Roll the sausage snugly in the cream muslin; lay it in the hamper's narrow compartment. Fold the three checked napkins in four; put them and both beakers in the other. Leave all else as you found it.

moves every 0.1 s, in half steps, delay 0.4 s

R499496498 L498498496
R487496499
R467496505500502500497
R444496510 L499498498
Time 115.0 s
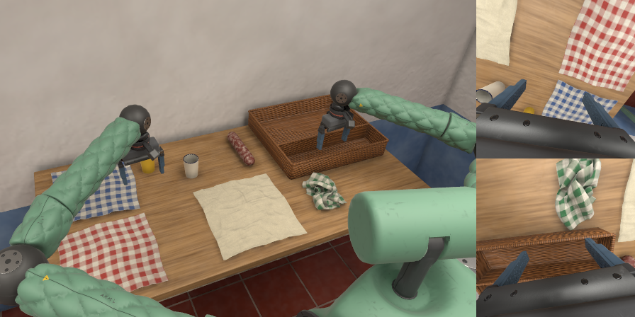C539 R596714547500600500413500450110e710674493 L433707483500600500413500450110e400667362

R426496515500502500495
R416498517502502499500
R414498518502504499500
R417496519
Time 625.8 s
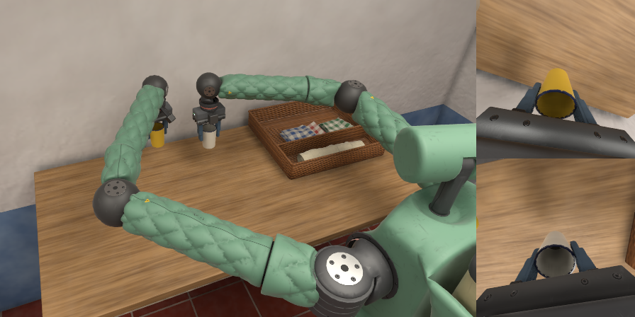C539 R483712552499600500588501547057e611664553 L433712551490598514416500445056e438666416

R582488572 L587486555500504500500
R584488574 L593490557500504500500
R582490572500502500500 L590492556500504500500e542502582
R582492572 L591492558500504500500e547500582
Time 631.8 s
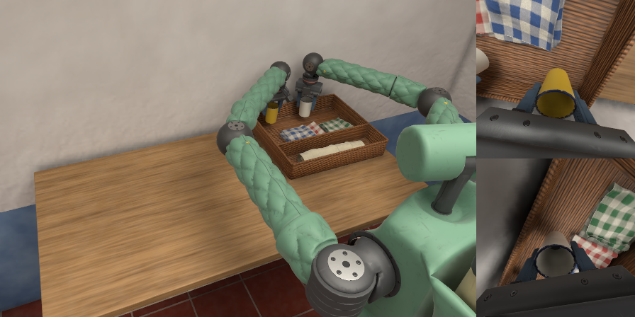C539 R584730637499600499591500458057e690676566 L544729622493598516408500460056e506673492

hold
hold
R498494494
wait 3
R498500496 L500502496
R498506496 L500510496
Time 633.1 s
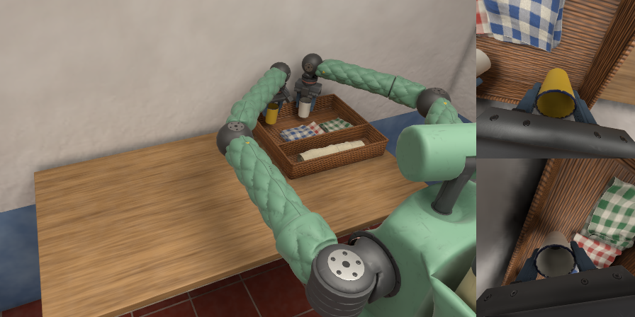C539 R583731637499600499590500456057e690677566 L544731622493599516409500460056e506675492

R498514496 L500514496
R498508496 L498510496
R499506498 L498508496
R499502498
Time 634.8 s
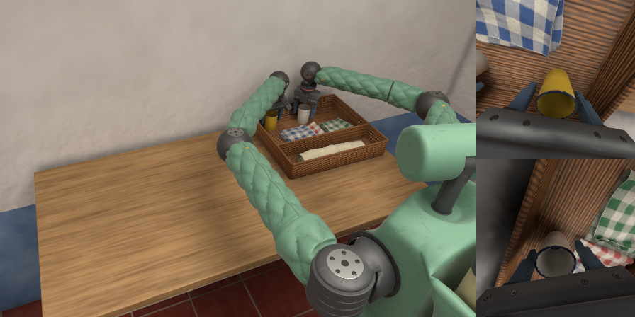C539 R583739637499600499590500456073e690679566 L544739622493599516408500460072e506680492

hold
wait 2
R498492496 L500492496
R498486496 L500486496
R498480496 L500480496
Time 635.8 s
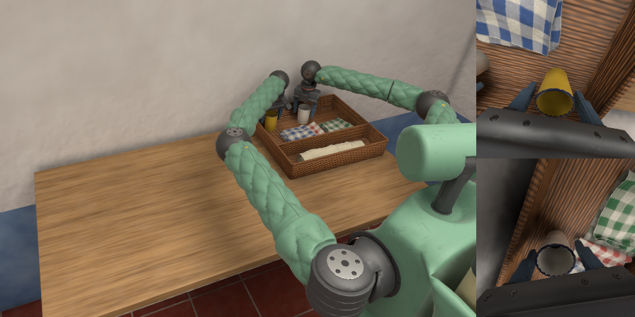C539 R583737637499600499590501456073e690678566 L544737622493598516409500460072e505679492

R498468496502500499504 L500468496
R498462496 L500464496
R500462496500500500500 L500462496500500500503
R501460493 L500460494
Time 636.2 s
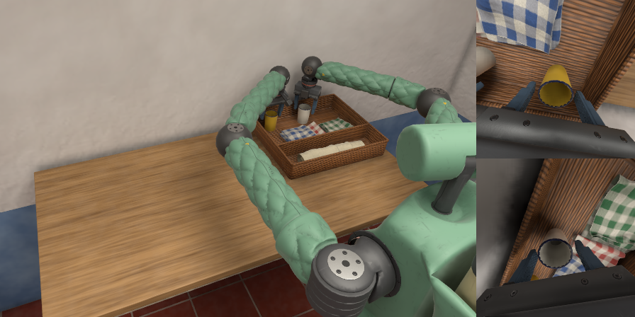C539 R584732637499600499590501456076e690676566 L544732621493599516408500460075e505675492

R501460493500500500506 L501460493500500500504
R503458490 L503460490
R503458486500500500504 L503460486502500499505
R508458477 L504458477
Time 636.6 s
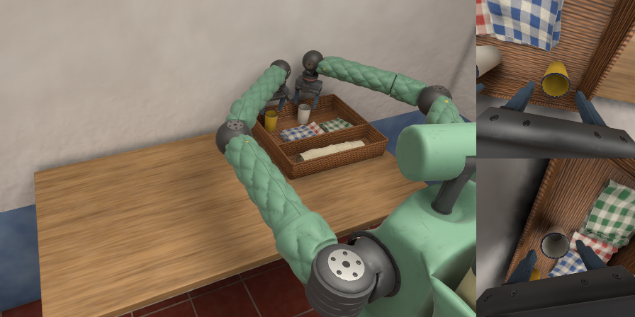C539 R584725636499600499590501456077e690673566 L544725621493599516408500460078e505671492

R511456469500500500506 L505456465500500500505
R515456463 L506458456e488484492
R519458457500500500504 L506458452500500500505
R520464453 L505462450
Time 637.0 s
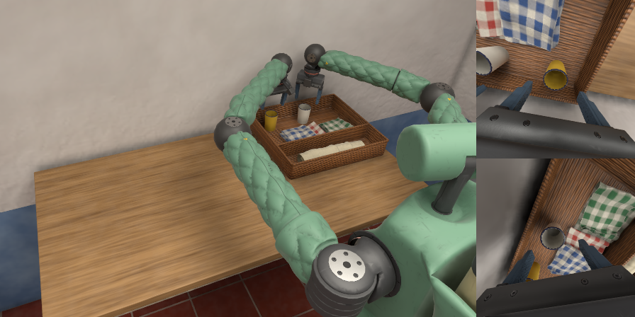C539 R585717634499600499590501456087e692670565 L544717619493598516408500460087e503668490

R520466453499500498503 L506466446499500498503
R519470456 L503470445
R519472457 L500476446
R523476456 L497478441e473496481
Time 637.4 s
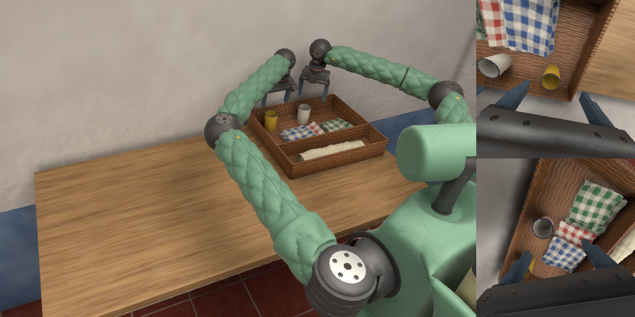C539 R588709626499600500590501456097e699667564 L546709609493598516409500460097e495662485

R523478456500500500504 L496478437500500500504e469494476
R525478455 L493478431e464496471
R524480453 L490480428
R524480453498500501500e523500493 L487480427
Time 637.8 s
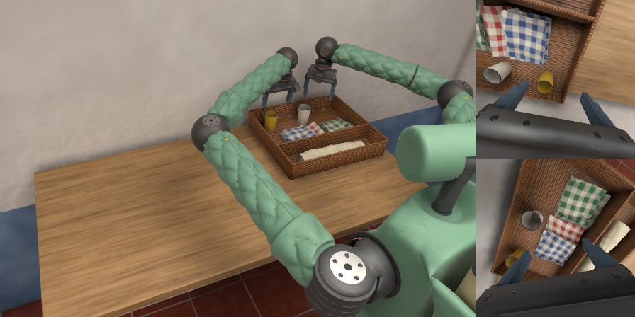C539 R593703616499600500590500456100e706666562 L546704598493598516409500460100e486660479

R523482452498500501504e523498493 L487482425498500501503
R524484453e525502492 L484486424
R524488453e519500492 L482488425
R526490453e520502492 L479490427499500498500
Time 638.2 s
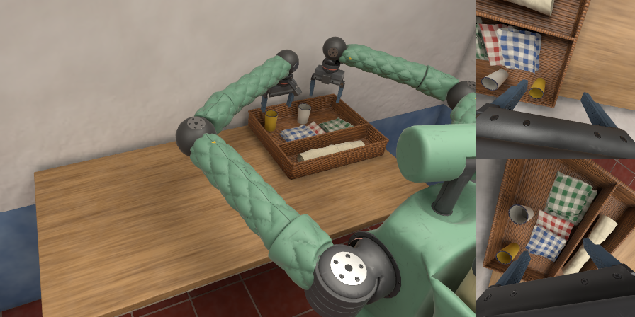C539 R598700607499600500590501456104e714665559 L544700583493598517409500460104e476657470

R523490452 L478492431
R522492454 L478494436
R522496454 L478498436
R521496457 L477498438
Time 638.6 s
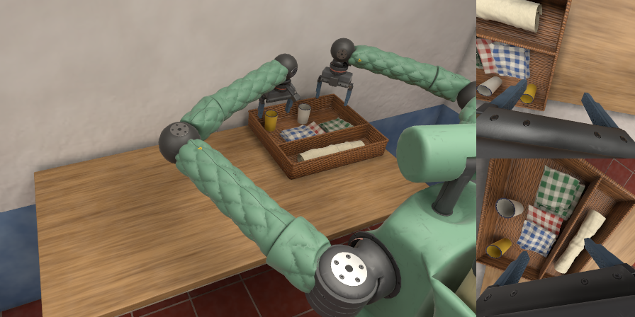C539 R603698597499600499590500456108e722664556 L540698567493598516409500460107e466657460

R523496456 L474498437e467506457
R520496455 L472496438
R521496452 L472496436
R520498455 L470498437
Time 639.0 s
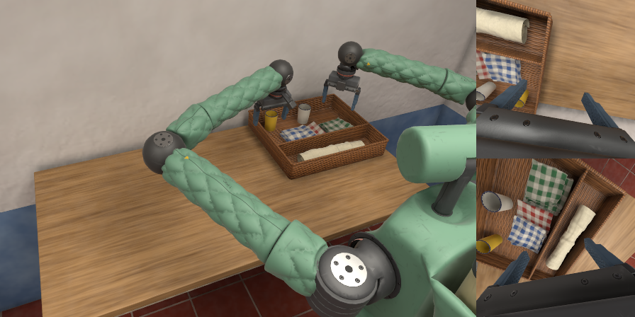C539 R608697588499600499590501456108e728665553 L535697554493598517409500460107e457658449

R521496457 L469498439
R521496457 L467498440
R520496455 L467498440e476504452
R520498455 L465498441
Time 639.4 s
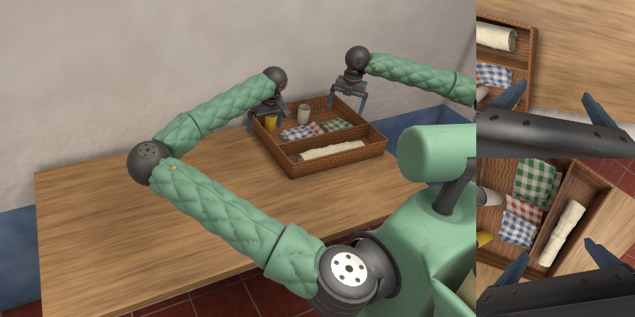C539 R613697579499600499590501456108e734665551 L529697541493598517408500460107e450658438

R519498456 L463496442
R517496458 L465496445
R515496463 L468498453
R512496471 L474498463
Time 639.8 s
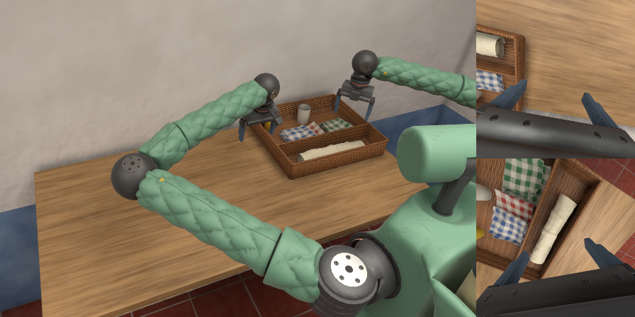C539 R617697570499600499590501456108e740666547 L522697529493598516409500460107e443659426

R507498480 L480498473
R504498490 L490498487
hold
hold
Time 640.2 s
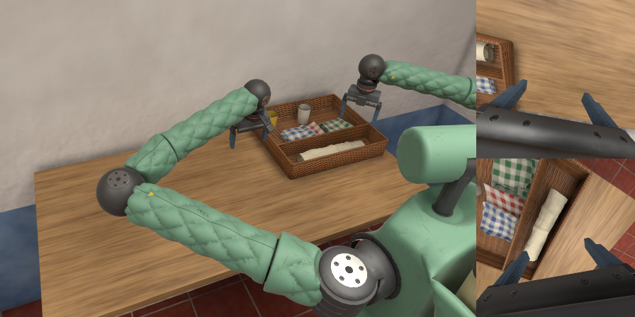C539 R620697562499600499590501456108e743667545 L515697519493598516408500460107e438660415

hold
hold
hold
hold
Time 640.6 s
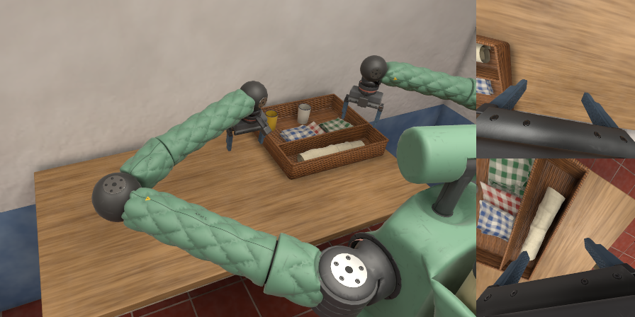C539 R621697561499600499590500456108e744667545 L514697518493598516408500460107e438661413

hold
hold
hold
hold
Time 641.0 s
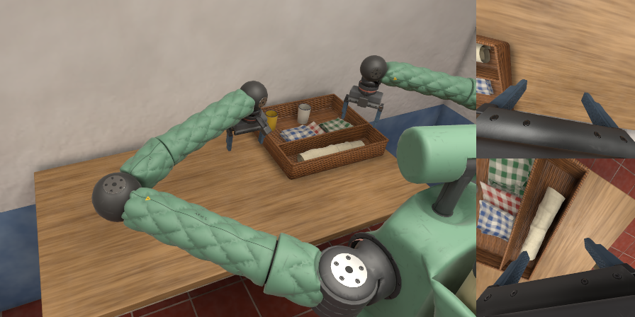C539 R621697561499600499590500456108e744667545 L514697518493598516409500460107e438661413

hold
hold
hold
hold
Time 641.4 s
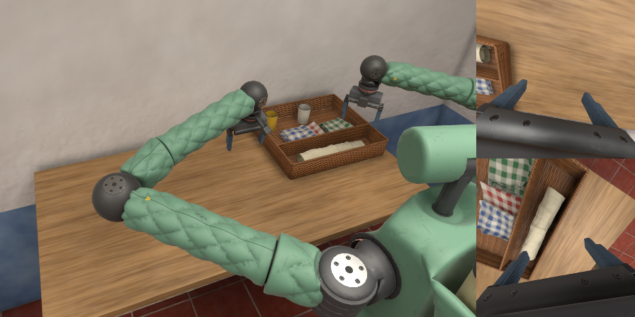C539 R621697561499600499590500456108e744667545 L514697518493598516409500460107e438661413

done
